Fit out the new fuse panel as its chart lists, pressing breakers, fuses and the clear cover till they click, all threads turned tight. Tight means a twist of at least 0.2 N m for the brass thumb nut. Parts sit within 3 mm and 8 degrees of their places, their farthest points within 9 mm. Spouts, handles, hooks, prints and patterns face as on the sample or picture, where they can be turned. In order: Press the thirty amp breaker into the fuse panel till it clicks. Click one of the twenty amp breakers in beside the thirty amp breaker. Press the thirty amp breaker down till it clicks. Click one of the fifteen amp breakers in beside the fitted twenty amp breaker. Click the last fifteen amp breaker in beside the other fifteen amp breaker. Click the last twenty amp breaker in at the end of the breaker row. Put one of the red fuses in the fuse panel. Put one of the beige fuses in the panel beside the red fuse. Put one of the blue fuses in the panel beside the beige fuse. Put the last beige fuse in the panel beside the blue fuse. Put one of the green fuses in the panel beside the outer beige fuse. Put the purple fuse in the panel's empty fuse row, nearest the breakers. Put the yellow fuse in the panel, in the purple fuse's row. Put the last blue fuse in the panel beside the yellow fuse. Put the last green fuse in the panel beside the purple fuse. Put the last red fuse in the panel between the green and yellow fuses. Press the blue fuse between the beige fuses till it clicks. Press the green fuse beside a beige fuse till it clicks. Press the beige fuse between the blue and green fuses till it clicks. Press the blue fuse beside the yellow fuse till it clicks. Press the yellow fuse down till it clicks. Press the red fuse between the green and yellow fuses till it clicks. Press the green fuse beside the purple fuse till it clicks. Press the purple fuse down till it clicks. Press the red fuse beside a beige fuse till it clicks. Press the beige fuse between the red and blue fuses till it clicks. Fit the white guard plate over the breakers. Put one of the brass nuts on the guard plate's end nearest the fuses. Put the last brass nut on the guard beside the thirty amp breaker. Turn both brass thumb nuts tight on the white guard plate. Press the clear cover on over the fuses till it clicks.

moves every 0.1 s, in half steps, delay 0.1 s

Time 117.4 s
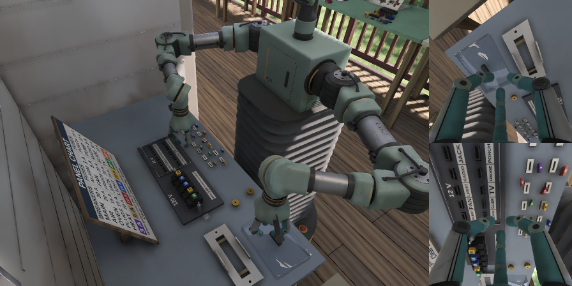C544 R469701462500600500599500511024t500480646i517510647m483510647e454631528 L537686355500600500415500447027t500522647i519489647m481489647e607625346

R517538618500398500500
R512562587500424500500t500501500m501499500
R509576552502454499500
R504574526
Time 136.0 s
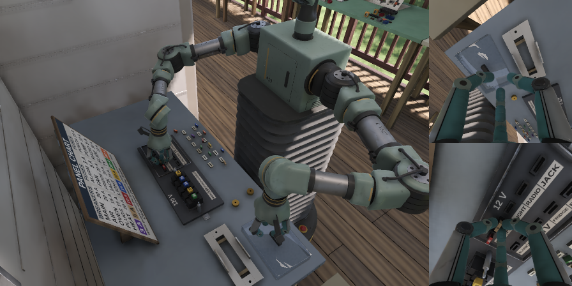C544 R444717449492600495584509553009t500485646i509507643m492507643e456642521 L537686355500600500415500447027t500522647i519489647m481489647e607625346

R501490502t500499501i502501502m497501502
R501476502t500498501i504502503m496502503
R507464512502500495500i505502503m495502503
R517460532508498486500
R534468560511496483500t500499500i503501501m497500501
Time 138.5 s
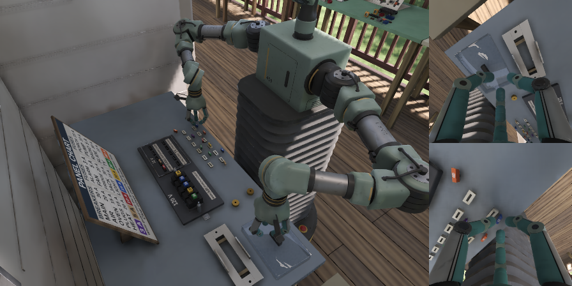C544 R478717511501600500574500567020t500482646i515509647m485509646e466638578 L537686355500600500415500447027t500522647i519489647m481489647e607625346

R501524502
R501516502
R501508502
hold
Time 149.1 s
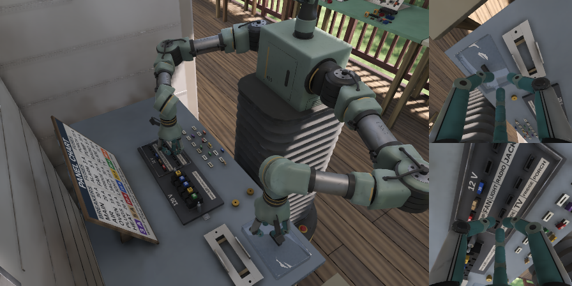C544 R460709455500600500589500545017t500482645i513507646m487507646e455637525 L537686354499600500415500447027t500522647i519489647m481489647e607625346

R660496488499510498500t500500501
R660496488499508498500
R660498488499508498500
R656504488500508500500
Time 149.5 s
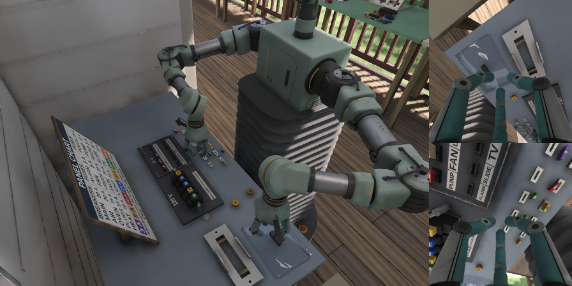C544 R486709453500600500591500541020t500482646i516509646m485509646e456641518 L537686355500600500415500447027t500522647i519489647m481489647e607625346

R646514489500508500500
R612530492
R576540497499504498500
R540536500
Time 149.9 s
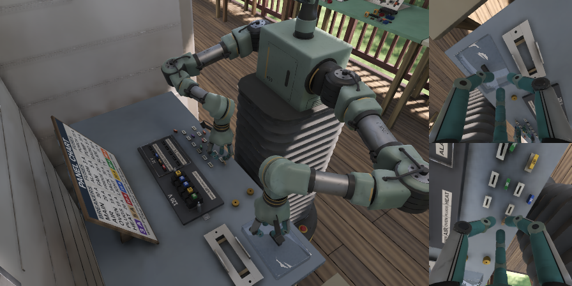C544 R507712451500600500593500537020t500482646i516509646m485509646e461647505 L537686354500600500415500447027t500522647i519489647m481489647e607625346

hold
hold
hold
hold
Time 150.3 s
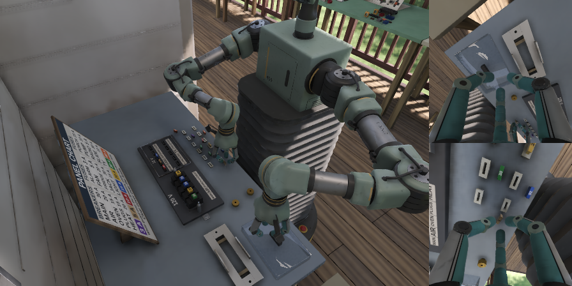C544 R511716450501600500593499536020t500482646i516509646m485509646e463652502 L537686355500600500415500447027t500522647i519489647m481489647e607625346

hold
R501506504500502500500
R501516504
R501524504500504500500
R501524504
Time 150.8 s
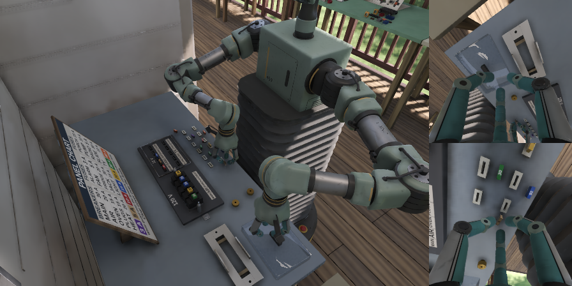C544 R511718450501600500593499536020t500482646i516509646m485509646e464653503 L537686355500600500415500447027t500522647i519489647m481489647e607625346

R501516502
hold
R501502502
hold
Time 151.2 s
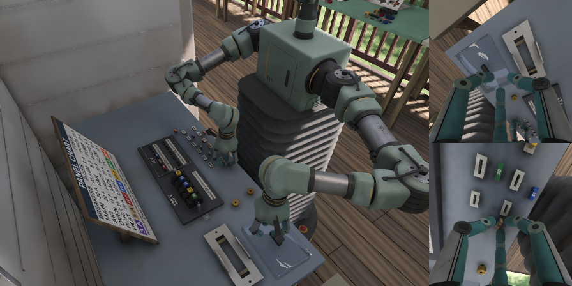C544 R511721450501600500594499535020t500482646i516509646m485509646e464655503 L537686355500600500415500447027t500522647i519489647m481489647e607625346

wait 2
Rt500505500i496498500m504498500
hold
Rt500505500i496498500m504497500
Rt500505500i496498500m504497500
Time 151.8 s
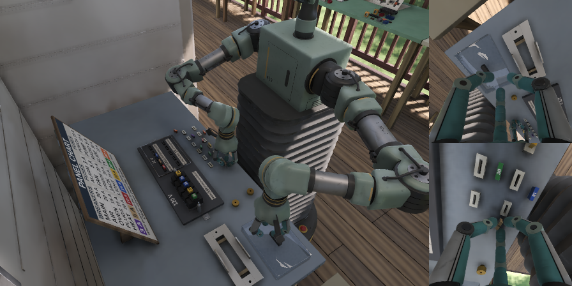C544 R511721450501600500594499535013t500486647i513507647m487508647e464655503 L537686355500600500415500447027t500522647i519489647m481489647e607625346

Rt500505500i496498500m504497500
Rt500500499i498499500m501500500
Rt500503498i496497497m504497497
Rt500507496i493495495m508495494
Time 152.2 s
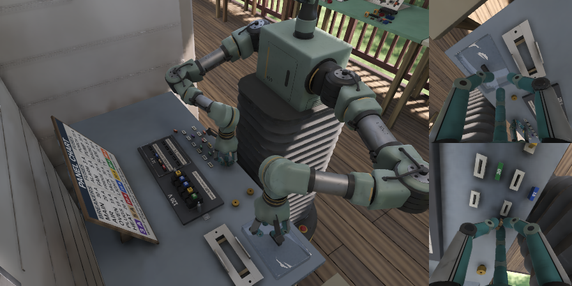C544 R511721450501600500594499535009t500487647i510507647m489507647e464655503 L537686355500600500415500447027t500522647i519489647m481489647e607625346

Rt500510495i491493493m511493493
Ri493494496m508494495
Rt500508496i493495496m507494496
Rm506494496
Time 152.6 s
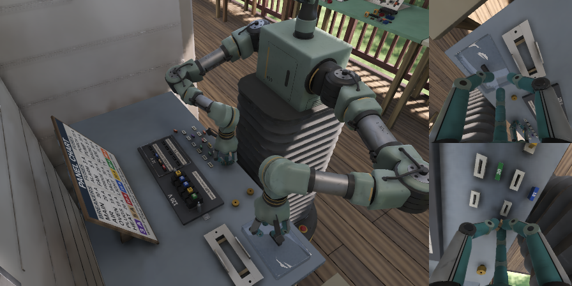C544 R511721450501600500594499535003t500489646i507505645m494505644e464655503 L537686355500600500415500447027t500522647i519489647m481489647e607625346

hold
hold
R495484504
R485458506
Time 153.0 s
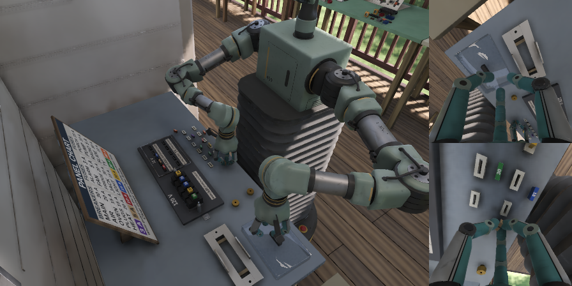C544 R511720450501600500594499535003t500489646i507506645m494505645e464655503 L537686355500600500415500447027t500522647i519489647m481489647e607625346

R453444511499496503500
R411448519500492504500
R373464527498490505500
R347478530498488505500
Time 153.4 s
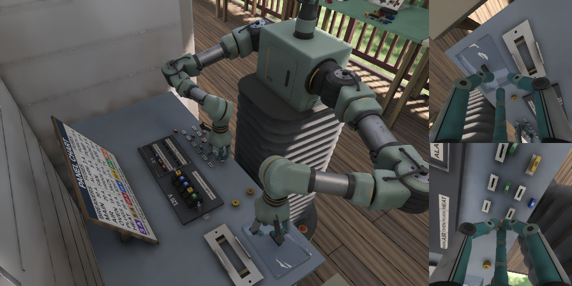C544 R502713452499600500593501537003t500489646i507506645m494505645e461649507 L537686354499600500415500447027t500522647i519489647m481489647e607625346

R335490533498488505500
R331494534498488505500
R329498535496486506500
R329498535497486508500
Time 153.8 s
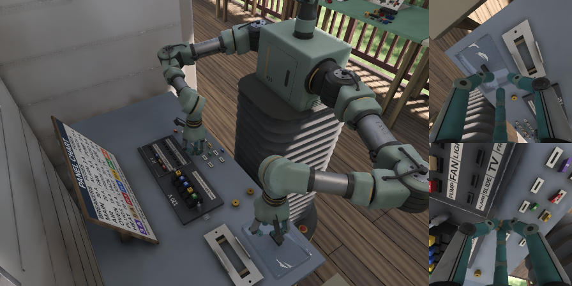C544 R476712457497600499590503543003t500489646i507506645m494505645e456642522 L536686355500600500415500447027t500522647i519489647m481489647e607625346

R330498537497486508500
R332498536497486508500
R350504533496488506500
R381512526
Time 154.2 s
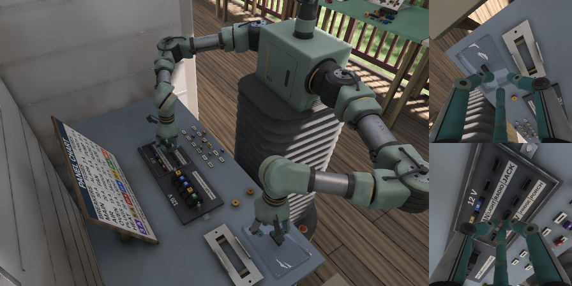C544 R448712462494600496586507550003t500489646i507506645m494505645e454638532 L537686355500600500415500447027t500522647i519489647m481489647e607625346

R421514517497494503500
R457510512
hold
hold
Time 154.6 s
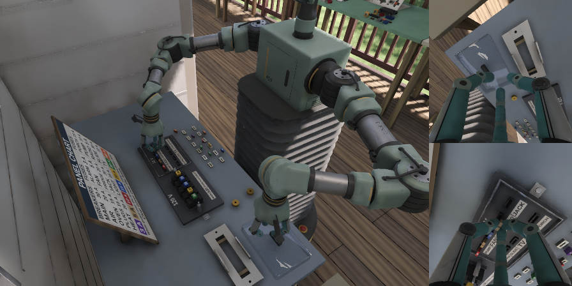C544 R435714464493600495585509553003t500489646i507506645m494505645e455638534 L537686355500600500415500447027t500522647i519489647m481489647e607625346

hold
hold
R500500500t500510495i490493494m510493494
R500504500t500518490i481488486m519487486
R502510499t500524485i475484478m526483478
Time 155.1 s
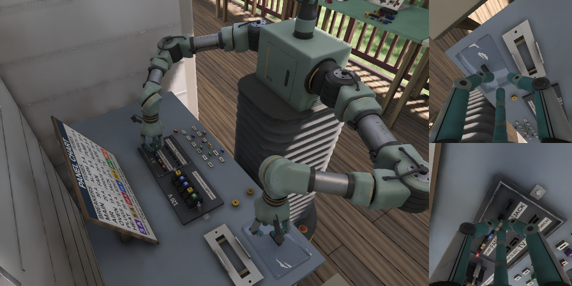C544 R435715465492600495585509553002t500489646i506505644m494505644e455638535 L537686355500600500415500447027t500522647i519489647m481489647e607625346

R503518501t500524484m525484477
R503524501t500524484i475484477m525484477
R503528503i475484478
R504528505m525484478
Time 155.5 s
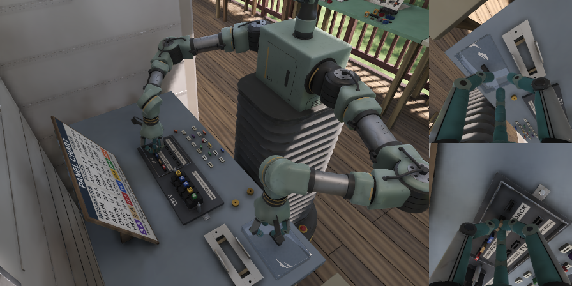C544 R435717464492600494585510552000t500490645i505505643m495505644e455640534 L537686355499600500415500447027t500522647i519489647m481489647e607625346

R504530505
R504526505
R504524505
R501510504
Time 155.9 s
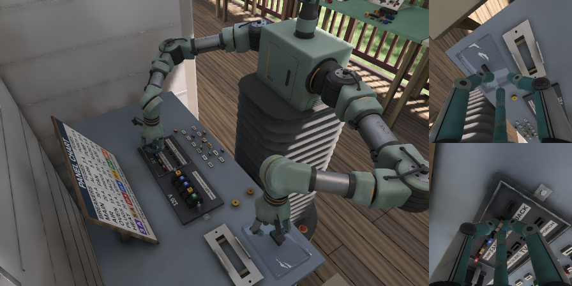C544 R435718464491599494585510552000t500490645i505504643m495505643e455641534 L537686355499600500415499447027t500522647i519489647m481489647e607625346

R501498504
R501494504
hold
hold
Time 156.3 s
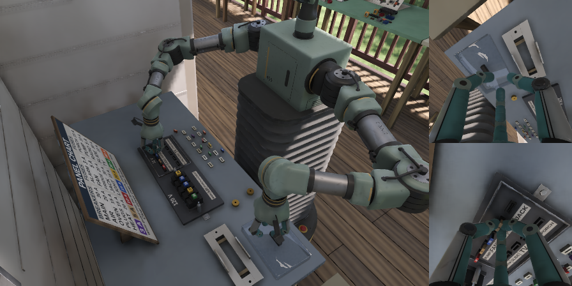C544 R435718464492600495585509553000t500490645i505505643m495505644e455640534 L536686354500600500415500447027t500522647i519489647m481489647e607625346

hold
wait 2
Rt500513493i486491490m514491490
Rt500501500i499500500m501500500
Rt500499500i501501500m499501500
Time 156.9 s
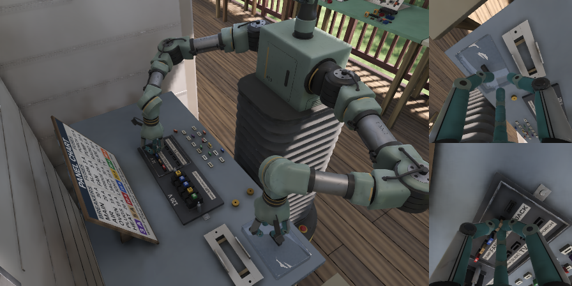C544 R435718464492600495585509553000t500490645i506505644m495505644e455640534 L537686354500600500415500447027t500522647i519489647m481489647e607625346

Rt500498500i502501500m498501500
Rt500497499i503501499m497501499
Rt500497499m497501499
R501498502i502501500m498501500
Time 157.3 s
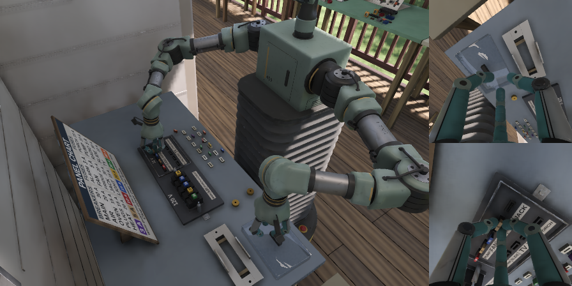C544 R435717464492600495585509553007t500486646i508506644m493507644e455640534 L537686355500600500415500447027t500522647i519489647m481489647e607625346

Rm498501501
R501490502t500498501i504501502m496501502
R501478502i505502502m495501502
R513466501503500497500t500498501i505502502m495501502
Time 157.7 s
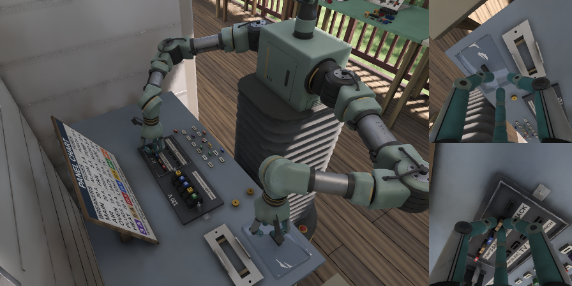C544 R435717464492600495585509553013t500484646i511507645m489508645e455640534 L537686355500600500415500447027t500522647i519489647m481489647e607625346

R535462502508500488500
R569466502511500483500i502501501
R608476502508498486500m498501500
R637486501
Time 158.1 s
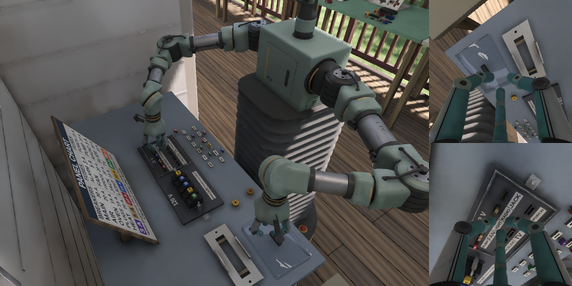C544 R444711464499600499585501553019t500482647i515509646m485509647e454636533 L537686355500600500415500447027t500522647i519489647m481489647e607625346

R651492503i501500500
R658496504
R660498503
R660500503501498497500
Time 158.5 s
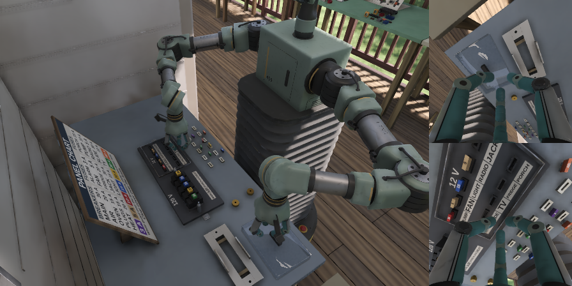C544 R465711464500600500584500553021t500482647i516509646m484509646e454637533 L537686355500600500415500447027t500522647i519489647m481489647e607625346

R655502503
R634514503
R602528504
R563532504
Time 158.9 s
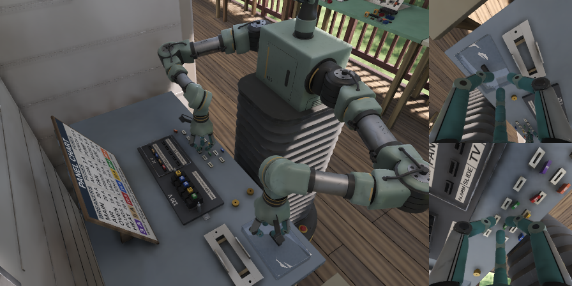C544 R489712464500600500584500554021t500482647i516509646m484509646e455641526 L537686354500600500415500447027t500522647i519489647m481489647e607625346

R534524504
hold
R505502502
hold
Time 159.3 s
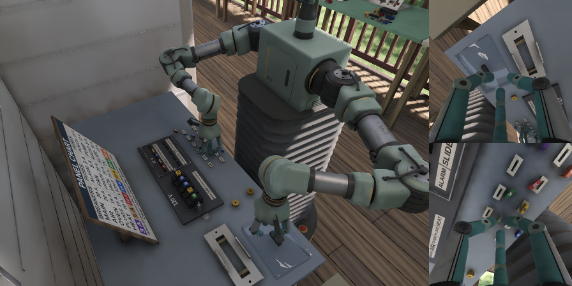C544 R494716464501600500584499554021t500482647i516509646m484509646e457646523 L537686355500600500415500447027t500522647i519489647m481489647e607625346

hold
R501506502
R501516502498498501500
R501524502
R501524502
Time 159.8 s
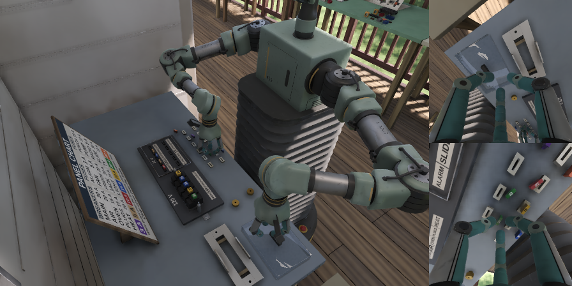C544 R495718464501600500584499555021t500482647i516509646m484509646e457647522 L537686355500600500415500447027t500522647i519489647m481489647e607625346

R501516502
hold
hold
hold
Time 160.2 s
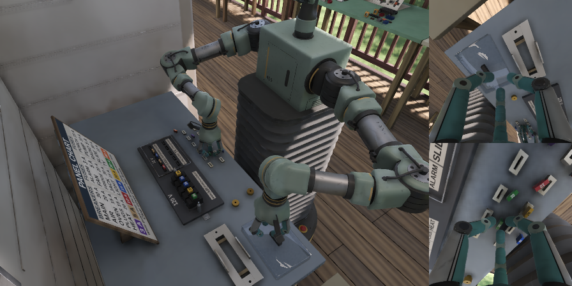C544 R495721464501600500584500555021t500482647i516509646m484509646e458649523 L537686355500600500415500447027t500522647i519489647m481489647e607625346

hold
R501498504t500505500i496498500m504498500
R501500504
Rt500505500i496498500m504498500
Rt500505500i496497500m504497500
R501498502t500505500i496497500m504497500
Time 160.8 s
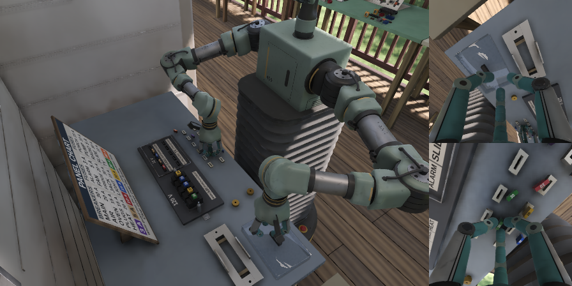C544 R495721464501600500584500555013t500487647i513508647m487508646e458649523 L537686355500600500415500447027t500522647i519489647m481489647e607625346

Rt500500499i496497500m502499500
Rt500503498i497498498m503498498
Rt500507496i494496495m507495495
Rt500510495i491495494m510493493
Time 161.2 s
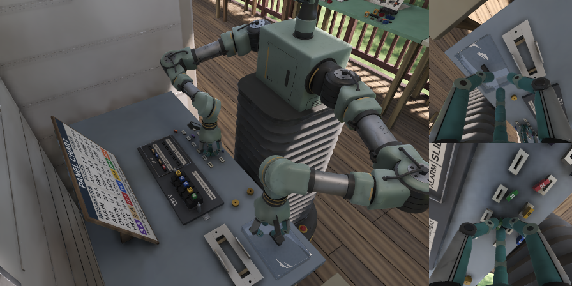C544 R495721464501600500584500555008t500488647i510506647m489507647e458649523 L537686355500600500415500447027t500522647i519489647m481489647e607625346

Ri492495495
Ri495495497m507494496
Rt500509496i497494498m506493496
Ri498494498
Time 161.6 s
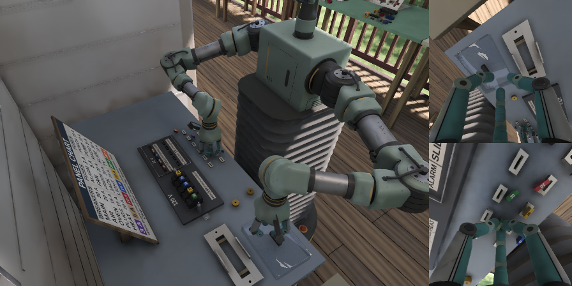C544 R495721464501600500584500555004t500489646i506506644m492506645e458649523 L537686355500600500415500447027t500522647i519489647m481489647e607625346

hold
R497484503
R491462504
R466448506501500502500
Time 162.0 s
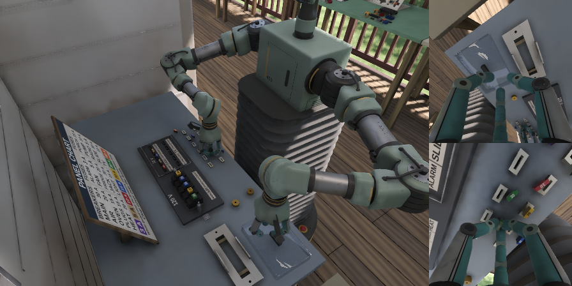C544 R495720464501600500584500555004t500489646i506505645m491506645e458649523 L537686355500600500415500447027t500522647i519489647m481489647e607625346

R431448511499500503500
R395460516498502505500
R369476520i498493498m505492496
R356488521496502506500
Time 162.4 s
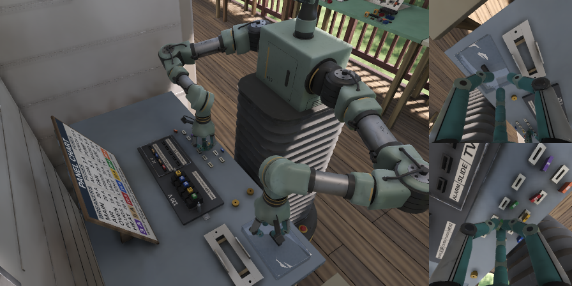C544 R486713465499600499584501555004t500489646i506505645m491506645e455642528 L537686354500600500415500447027t500522647i519489647m481489647e607625346

R350494521496502506500
R350496521496502506500
R350498523496502506500
R352498522496502506500i499494497
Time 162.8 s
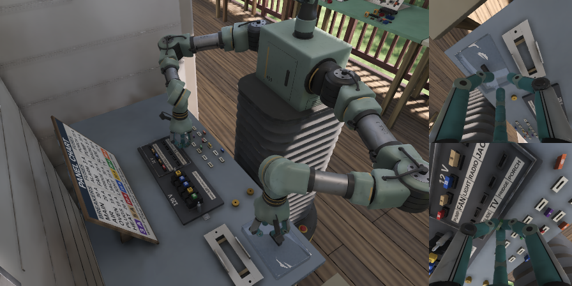C544 R462712468497600498584504554004t500489647i506505645m491505645e455638537 L537686355500600500415500447027t500522647i519489647m481489647e607625346

R354500521497502508500
R372504519
R401512516498500505500i500493498m505492496
R436514512
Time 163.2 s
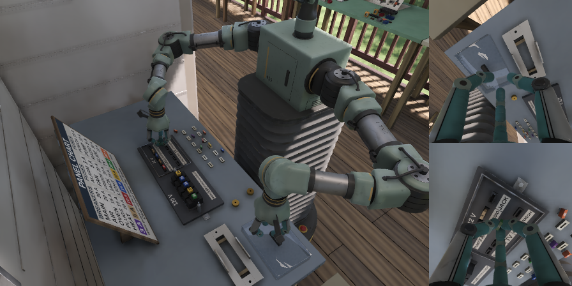C544 R438712471494600496585507553004t500489647i507505644m491505645e455636541 L537686355500600500415500447027t500522647i519489647m481489647e607625346

R467510508
R487504505499500503500
Rt499510495i500494499m504492497
hold
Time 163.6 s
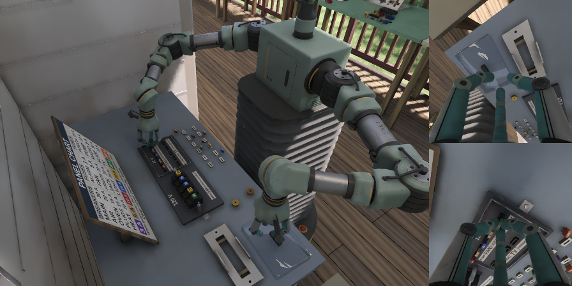C544 R430714472493600495584509553004t500489647i507504645m491505645e455637540 L537686355500600500415500447027t500522647i519489647m481489647e607625346

hold
R501500502t499518489i492489493m512487490
R502502499t499526482i482483484m521482481
R502510499t499528480i480482481m523481478
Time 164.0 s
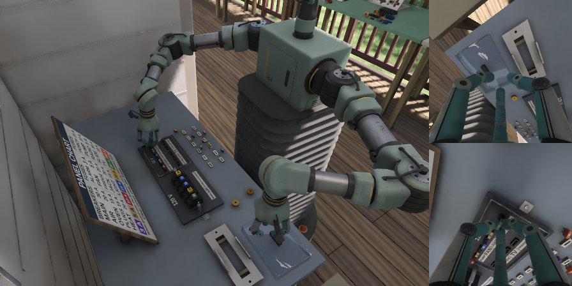C544 R430715472492600495584509553003t500489646i507504645m492505645e455637540 L537686355500600500415500447027t500522647i519489647m481489647e607625346

R503516501t499528480i481482482m522481479
R503522503t499526482i482482483m521481480
R503526503t499526482m521481481
R506530504
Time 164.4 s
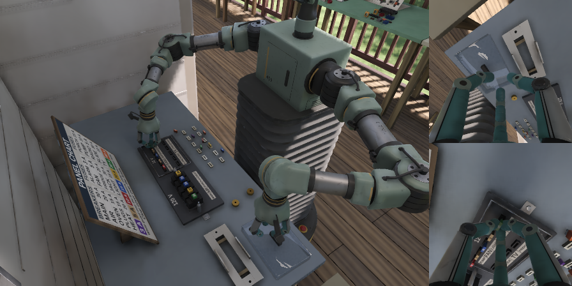C544 R430717471492600495584510553000t500490646i505504644m494504644e455639540 L537686355500600500415500447027t500522647i519489647m481489647e607625346

R507532506499500498500t499526482i484482485m520481481
hold
R505524507t500524484i477485479m525485478
R502510506
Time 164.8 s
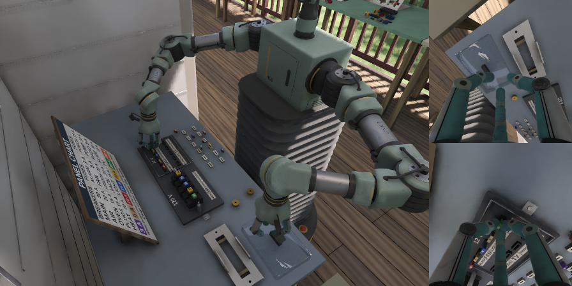C544 R430718471491599494584511553000t500490645i505504643m494504643e455640540 L537686355499600500415499447027t500522647i519489647m481489647e607625346

R500496506
R500494506
hold
hold
